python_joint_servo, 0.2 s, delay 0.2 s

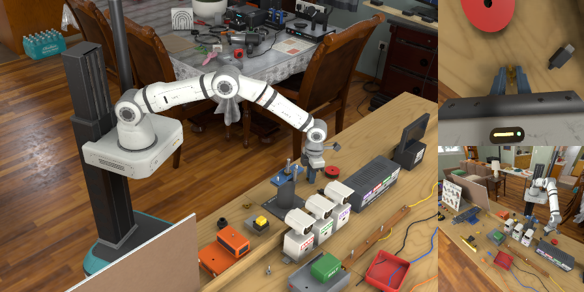R joints -14 64 59 0 57 -24, 745 174 12, 0 0 -100, 62 -78 0, 17. Torso joints 490. Base. Camera 1039 -1200 1127, -37 73 -57, 90 44 -1
arm.servo_j([-0.249, 1.112, 1.030, 0.000, 1.002, -0.420])
arm.gripper.move(0.017)
torso.move(0.490)
base.move(0.000, 0.000, 0.000)

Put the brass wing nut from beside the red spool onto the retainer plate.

arm.servo_j([-0.248, 1.100, 1.038, -0.001, 1.006, -0.438])
arm.gripper.move(0.000)
